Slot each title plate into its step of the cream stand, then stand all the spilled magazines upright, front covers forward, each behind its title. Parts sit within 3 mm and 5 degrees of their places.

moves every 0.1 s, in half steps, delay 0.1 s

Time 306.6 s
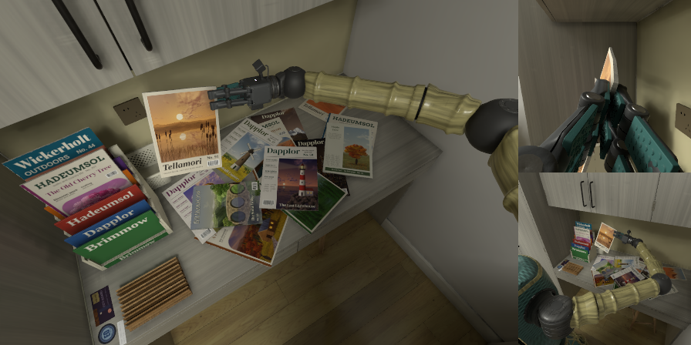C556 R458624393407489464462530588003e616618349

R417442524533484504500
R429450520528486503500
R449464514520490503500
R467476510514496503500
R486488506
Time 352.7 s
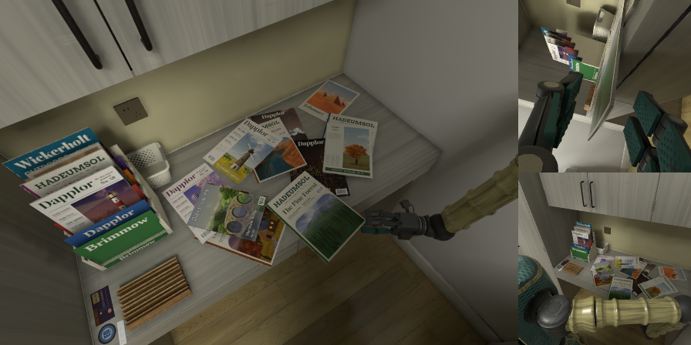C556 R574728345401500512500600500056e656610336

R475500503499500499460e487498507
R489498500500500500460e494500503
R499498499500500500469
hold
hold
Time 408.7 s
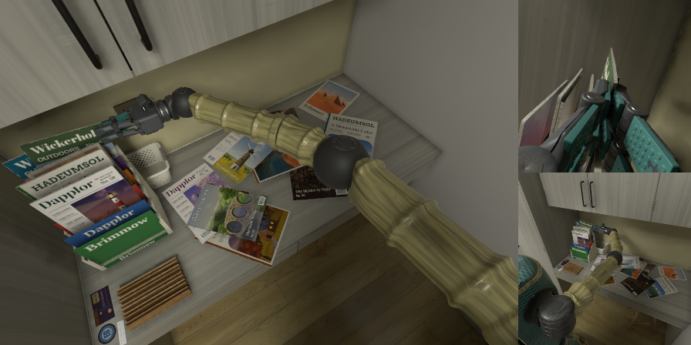C556 R386634375414493449449504586002e533625335

R500498500
R499498499
hold
hold
hold
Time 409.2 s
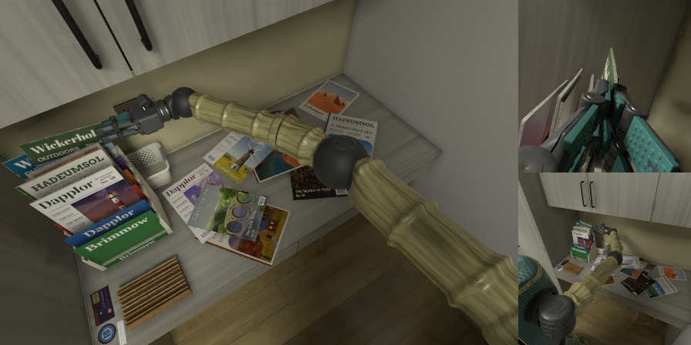C556 R386634375414493449449504586002e533625335

hold
R500500500500500500515
hold
hold
hold
R507500504501500499500
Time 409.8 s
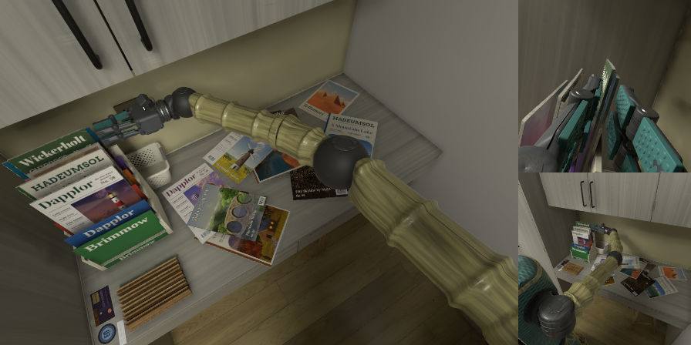C556 R386634375414493449449504586018e533625335

R521500513504500493500
R540498523507500487537
R554498531510500484500
R559500537510500482500
R557502537510500482500
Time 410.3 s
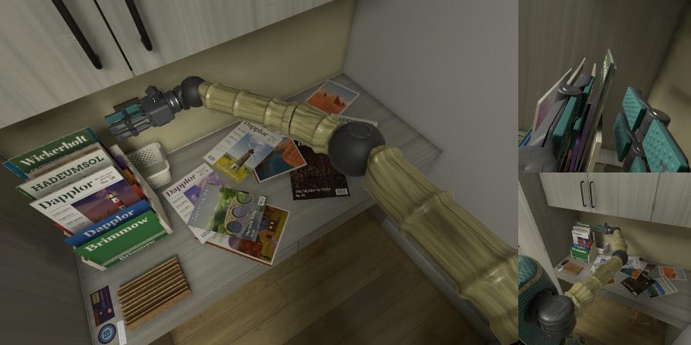C556 R395634380414504450450504586046e541620340

R547500530510498484500
R534500520508498489500
R520500511504500493500
R510500504501500496500e507498504
Re503506500
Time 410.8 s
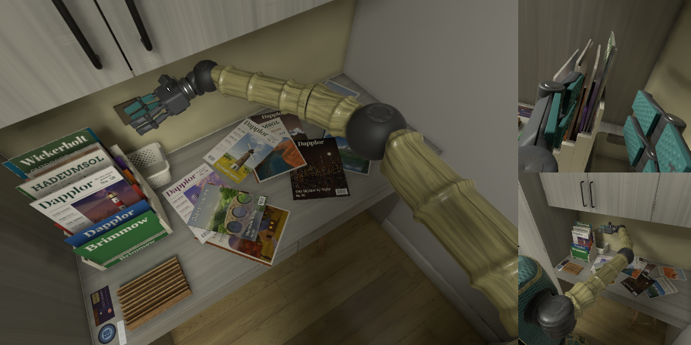C556 R405634386415517450450504586055e550612344

hold
hold
hold
R520508506499506499460
R542520511499512496460
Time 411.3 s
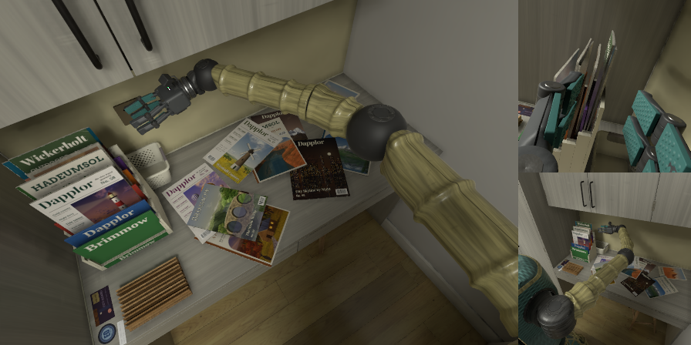C556 R405635387415517450450504587055e550613344

R572532518499518493460
R591540523497522492466
R603546527496526490500
R610550528494528489500e640498513
R613550528493528487500e629496507
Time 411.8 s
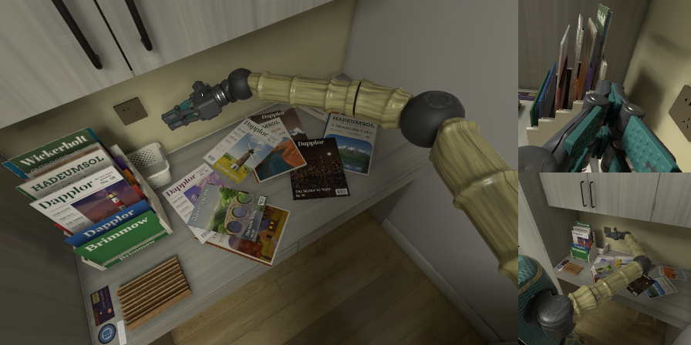C556 R428645393408523468470510595000e579612351

R613552525492526486500e620490499
R612554524490524484500
R610554523487522484500
R610558520483522483500
R609560518479520482500
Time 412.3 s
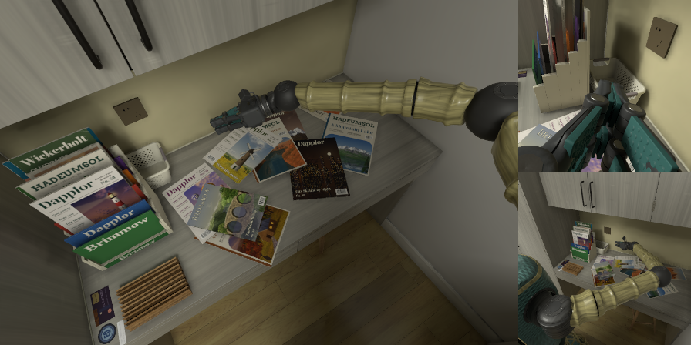C556 R459660400407534488496522597000e611609351

R607560517475518480500e562474489
R607562514470516479500e557470489
R609564510466514477500
R607562509463512477500e537470489
R605568506459510476500
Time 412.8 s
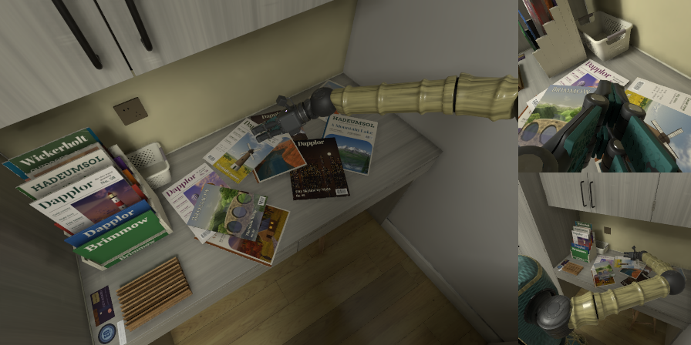C556 R489678404413549492518547587000e629601347

R605568506455510475500
R603568504455508475500e504490499
R600568501453508476500e500502500
R602568500453508476500e493510504
R598566501453506476500e489516503
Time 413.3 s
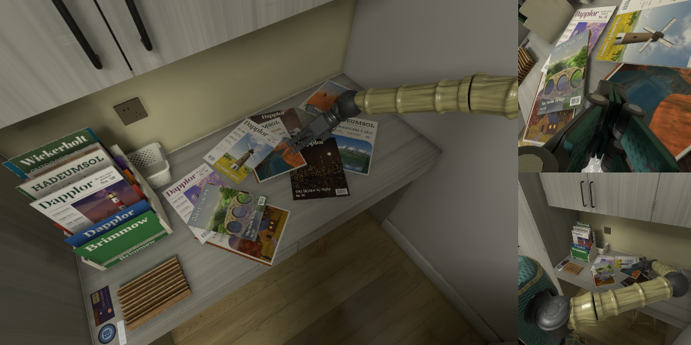C556 R518696405423560476538572558000e634599346

R588564500459506479500
R569560501467506482500
R545554500479502487500
R524552499487500493500
R508544500493500496500
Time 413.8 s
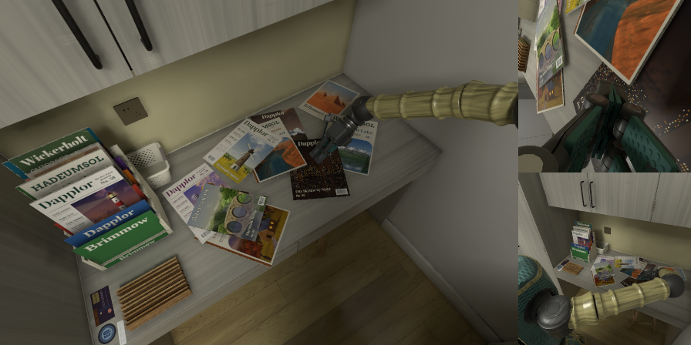C556 R538713405431561461552579533000e631605347

R503536500
R501520499
hold
hold
hold
